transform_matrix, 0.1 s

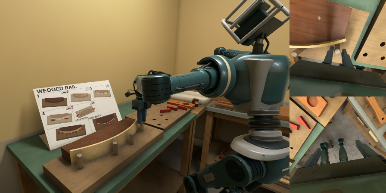R 391 -143 251, 0 0 -100, 0 -100 0, 110. L 241 463 98, 0 0 -100, 56 -83 0, 26. Base. Camera -487 716 437, 91 -33 -26, -34 -94 2
right matrix: 1.000 0.000 0.000 0.391 0.000 -1.000 0.000 -0.143 0.000 0.000 -1.000 0.251; gripper: 0.110
left matrix: 0.831 0.556 0.005 0.241 0.556 -0.831 0.001 0.463 0.005 0.001 -1.000 0.098; gripper: 0.026
base: 0.000 0.000 0.000

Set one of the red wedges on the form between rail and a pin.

right matrix: 1.000 0.000 0.000 0.391 0.000 -1.000 0.000 -0.144 0.000 0.000 -1.000 0.251
left matrix: 0.901 0.434 0.005 0.258 0.434 -0.901 0.001 0.442 0.005 0.001 -1.000 0.124
